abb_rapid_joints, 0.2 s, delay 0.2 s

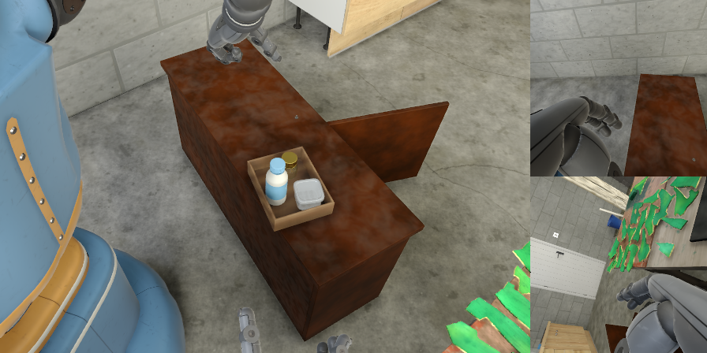R joints 28 19 -22 111 -106 47 -112, 551 -14 761, -12 99 9, 89 15 -43, 96, tips 17 -13 122, 29 106 124, 6 107 125, -18 107 121. L joints 0 132 -11 139 -83 70 49, 339 471 756, 31 35 -88, 95 -16 27, 87, tips 17 5 124, 28 -97 125, 6 -99 125, -13 -40 67. Torso joints 143. Camera 563 -185 1257, -17 60 -78, 96 29 1
T_ROB_R: MoveAbsJ [28.1,19.3,-21.6,110.9,-106.4,47.5,-112.1], vmax, fine, tool0;
T_ROB_R: g_MoveTo 96.0;
T_ROB_R: Set_thumb [16.8,-12.7,121.9];
T_ROB_R: Set_index [29.1,105.9,123.5];
T_ROB_R: Set_middle [5.6,107.0,124.6];
T_ROB_R: Set_ring [-18.0,106.8,121.1];
T_ROB_L: MoveAbsJ [0.1,131.8,-11.4,139.0,-82.8,69.9,49.1], vmax, fine, tool0;
T_ROB_L: g_MoveTo 86.7;
T_ROB_L: Set_thumb [16.9,5.3,123.9];
T_ROB_L: Set_index [28.2,-97.2,124.8];
T_ROB_L: Set_middle [5.6,-98.6,124.6];
T_ROB_L: Set_ring [-13.1,-40.2,66.6];
Set_torso [143.2];

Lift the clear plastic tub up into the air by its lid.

T_ROB_L: MoveAbsJ [-0.6,126.2,-11.2,131.1,-73.8,68.7,50.3], vmax, fine, tool0;
T_ROB_L: g_MoveTo 72.1;
T_ROB_L: Set_thumb [17.0,-2.7,123.5];
T_ROB_L: Set_index [28.0,-90.5,124.8];
T_ROB_L: Set_middle [5.6,-90.0,124.6];
T_ROB_L: Set_ring [-12.9,-40.2,66.4];
